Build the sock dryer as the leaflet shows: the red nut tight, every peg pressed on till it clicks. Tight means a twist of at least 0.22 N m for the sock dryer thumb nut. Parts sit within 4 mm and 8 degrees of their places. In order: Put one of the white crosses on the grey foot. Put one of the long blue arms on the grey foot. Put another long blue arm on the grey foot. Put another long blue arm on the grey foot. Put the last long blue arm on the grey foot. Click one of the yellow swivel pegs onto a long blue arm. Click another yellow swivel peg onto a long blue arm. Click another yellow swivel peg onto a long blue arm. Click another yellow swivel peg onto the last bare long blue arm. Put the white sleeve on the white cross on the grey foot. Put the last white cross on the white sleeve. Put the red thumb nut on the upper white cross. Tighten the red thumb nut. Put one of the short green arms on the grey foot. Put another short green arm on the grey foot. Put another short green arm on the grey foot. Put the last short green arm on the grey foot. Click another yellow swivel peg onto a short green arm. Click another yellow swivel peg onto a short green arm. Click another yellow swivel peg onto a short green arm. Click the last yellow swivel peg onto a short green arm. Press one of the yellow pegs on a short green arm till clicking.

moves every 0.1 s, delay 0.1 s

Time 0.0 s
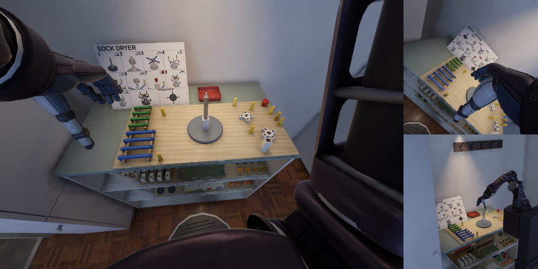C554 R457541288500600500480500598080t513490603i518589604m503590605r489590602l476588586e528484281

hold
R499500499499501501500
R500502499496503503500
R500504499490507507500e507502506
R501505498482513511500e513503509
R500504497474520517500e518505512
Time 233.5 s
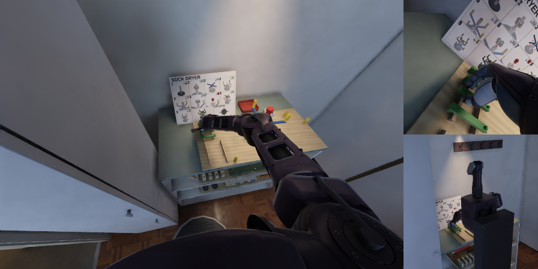C554 R502665378500600500481500598020t512523604i520556606m506556605r492534555l482533550e544583314

hold
hold
hold
Rt500505501i500493500m500495500
hold
Rt500505500i500493499m500494500
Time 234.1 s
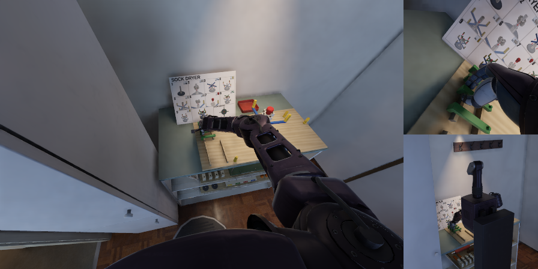C554 R502666378500600500481500598016t512525605i520553606m506553606r492534555l482533550e543583314

Rt500507499i500493499m500494499
Ri500493500m500494500
Ri500498499m500498499
Rt501513495i498496497m499496497r500500498l500500498
Rt503521492i498493495m499493495l501500498
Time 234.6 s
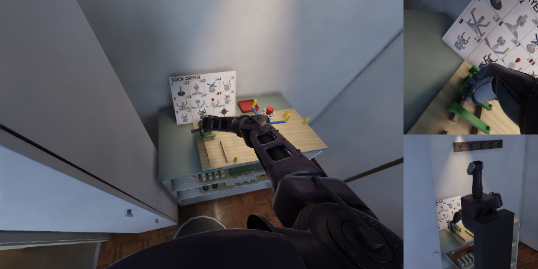C554 R502665378500600500481500598008t512527605i520547606m506549606r492534555l482533550e543583314

Rt503521492i498491496m499491496r500500497
Ri498489496l501500498
Rr500500498
Rr500500498l500500498
Ri498490496r500500498l500500498
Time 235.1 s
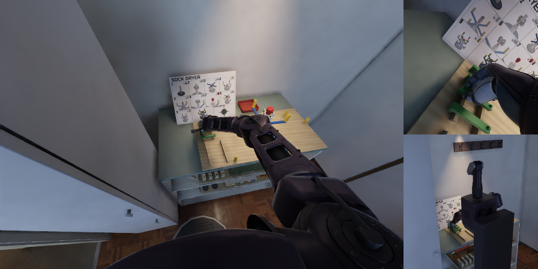C554 R502666378500600500481500598007t512529604i520548605m505549605r492534551l482533546e543583314

R500498499
R501494499r500500498l500500498
R502487499500501500500
R508476498500504500500
R515466497500508499500r500501498l500501499
R525458496500513499500e533471505
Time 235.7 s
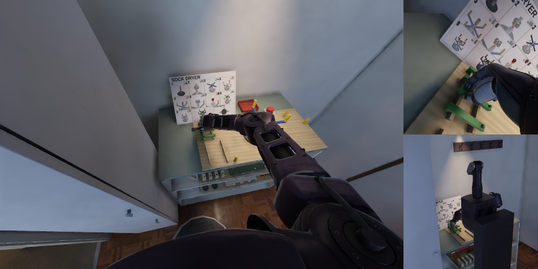C554 R504659378500600500484500599007t512529604i520548605m505549605r492534549l482533544e551577315

R531454495500517500500e534468503
R537451495500520500500
R538452494500521499500m500491495r499501499l500501499
R539454494500522499500
R541455494500522499500
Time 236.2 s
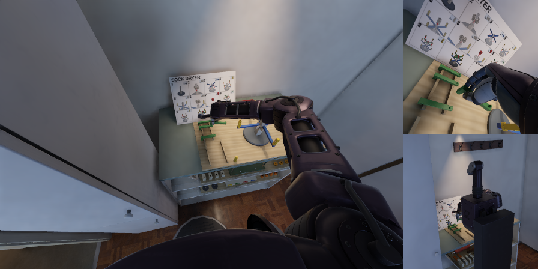C554 R523634376501600501519499598006t512529605i520548605m506549605r491535547l482535543e568563315

R544461494500524499500e526478491
R548466494500526498500e524478490
R552471493499528498500e519474492
R555474493499530499500
R556475493499531499500
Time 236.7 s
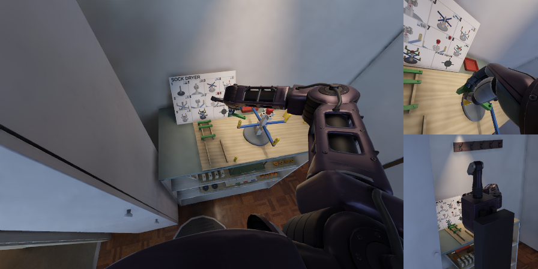C554 R544619374503600501555498583006t512529605i520548605m506549605r491535547l482535543e579551310

R557477492499531498500
R557477493500531498500e503460495
R556478493500530498500e501463496
R554484494500530498500e501477496
R550496493499528499500e501493498
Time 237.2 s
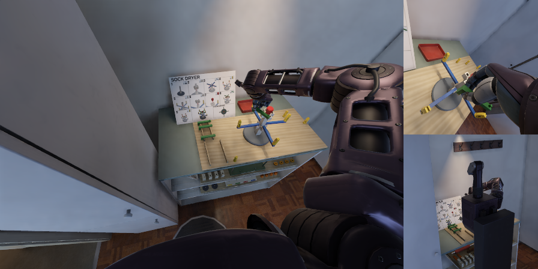C554 R572609371504600499589497545006t512529605i520548605m506549605r491535547l482535543e583540306

R541508495499522499500e498502502
R530517496499516499500
R517520497500510499500
R508515498500505499500
R502508498
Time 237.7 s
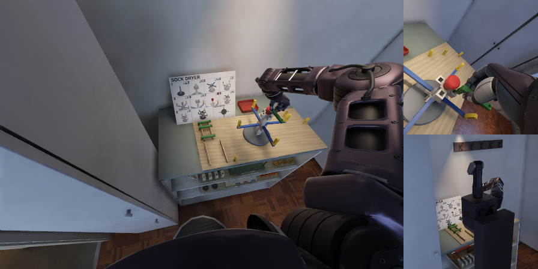C554 R588615369504600497599497516006t512529605i520548605m506549605r491535547l482535543e582543307

hold
hold
hold
R499499499501501500500
hold
R499500500501502500500
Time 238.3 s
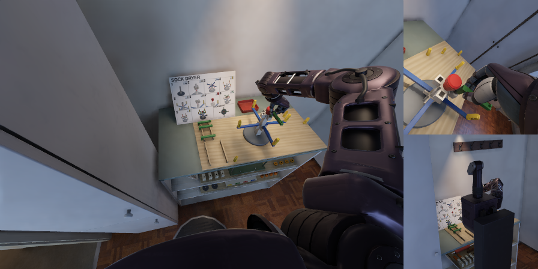C554 R589616369504600497599496515006t512529605i520548605m506549605r491535547l482535543e582544308

R500501500501503501500
R500502500501504501500
R499503499
R499504499501501500500
R499505499
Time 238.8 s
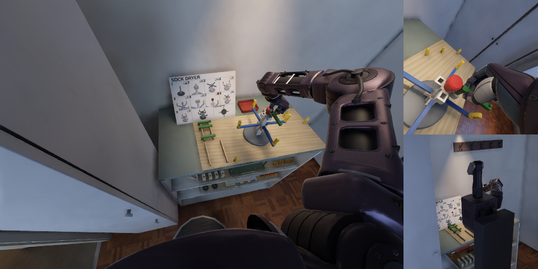C554 R589618370503600498599497511006t512529605i520548605m506549605r491535547l482535543e581545308

R499505498t504520492m498491496r500501500
R499505498
R499505499
R499505499
R499505499
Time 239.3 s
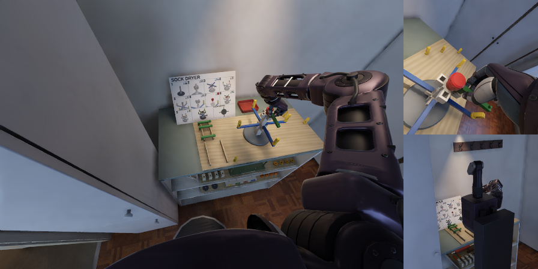C554 R589620370503600498599497511006t513529604i520548605m505549605r491536547l482535543e581547309

R500505498
R500504498
R499503499
hold
R499500499
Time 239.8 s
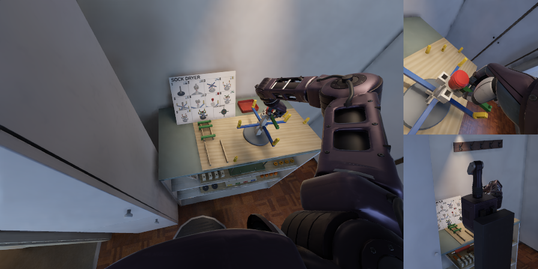C554 R589623370503600498599497511006t513529604i520548605m505549605r491536547l482535543e580548309

hold
Rt502519493i498489496
hold
Rt502515495i498492497m500494497
Rt501505499i499497499m500498499
Rt500499500i500501500m500501500
Rt500497500i500503500m500503500
Rt500495500i500505500m500505500
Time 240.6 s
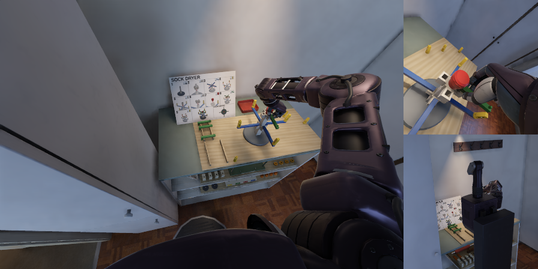C554 R589623370503600498599497511010t513527605i520550606m505550605r491536547l482535543e580548309

Rt500495500i500507500m500506500r500499504l500500502
Ri500505500m500504500r500499503l500499503
Rt500499500r500498505l501498505
Rr500500503l500499503
Rr500501503l500500503
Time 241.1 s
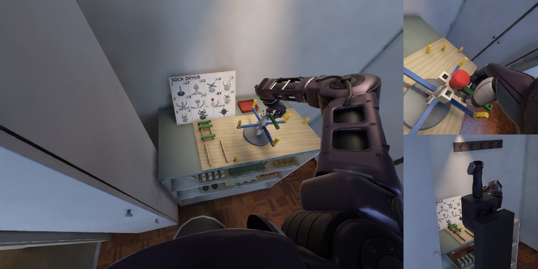C554 R589623370503600498599497511021t512523605i520556605m505556605r491534552l482533547e580548309

R499498498r500500502l500500501
R499494498l501499502
R499487498l501500501
R496478499500499500500r500500501l500500501
R492471499500496500500r500500501l500500501e504481495
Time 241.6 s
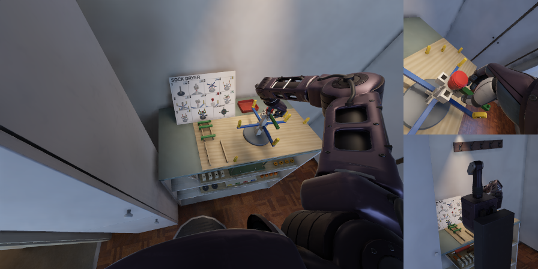C554 R589619370503600498599497511020t513523605i520556605m505556605r492534554l482533549e581546308

R482469499500491500500
R471474498500485500500r500499501
R459487498500478500500
R451501498500473501500
R446514498500471501500e493498504
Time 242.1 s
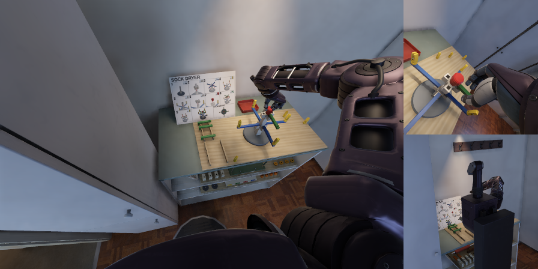C554 R576609370503600499594497535020t513523605i520556605m505556605r492534556l482533550e582538307

R445521498500470501500
R443525498500469501500
R444527498500469501500
R445529498500470501500e487521510
R448531498500471501500e489530509
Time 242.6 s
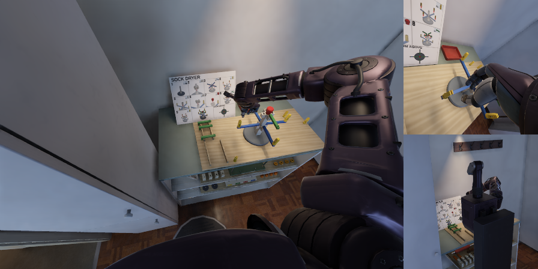C554 R549621369502600501564498577020t513523605i520556605m505556605r492534556l482533550e575543312

R449534498500472501500e489535508
R450535499500472501500
R450537499500473501500
R451535499500473501500
R451537498500474501500
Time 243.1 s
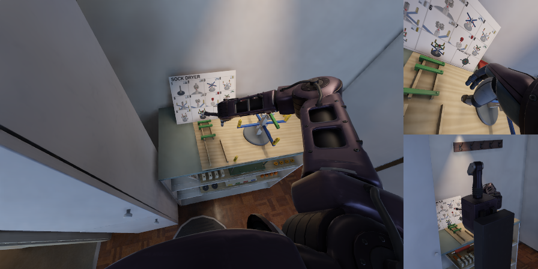C554 R522639368501600500517500599020t513523605i520556605m505556605r492534556l482533550e566557316

R454536499500475501500
R462532499500479501500
R470527499500483501500
R481520499501489501500
R489513499501494500500
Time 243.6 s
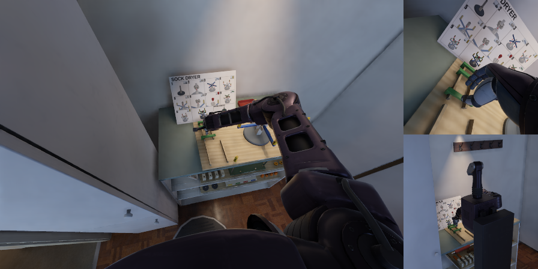C554 R504654368500600500483500599020t513523605i520556605m505556605r492534556l482533550e554568318

R495506499
hold
hold
hold
R500502500
R500505500
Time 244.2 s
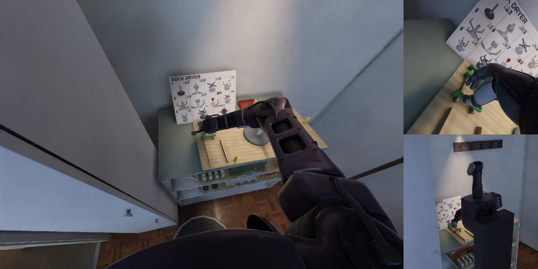C554 R503656368500600500481500598020t513523605i520556605m505556605r492534556l482533550e553570318

R500511500500499501500e495507497
R500515500
R501516499
R500515499
R499510499
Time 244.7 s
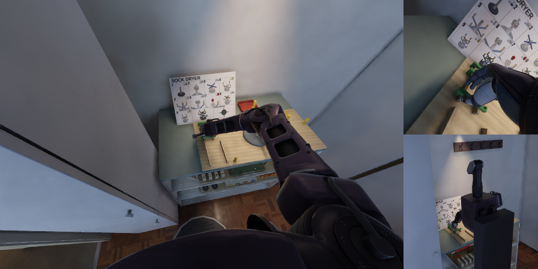C554 R504665369499600500480500598020t513523605i520556605m505556605r492534556l482533550e550577316

R499505499
R500502499
hold
hold
Rt500506500i500494500m500495500
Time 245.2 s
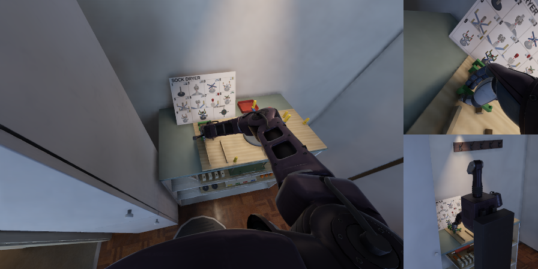C554 R504667369499600500480500598020t513523605i520556605m505556605r492534556l482533550e549578316

hold
Rt500506500i500494500m500495500
Rt500506500i500494500m500495500
Rt500503500i500494500m500495500
Rt500505498i500497499m500499499
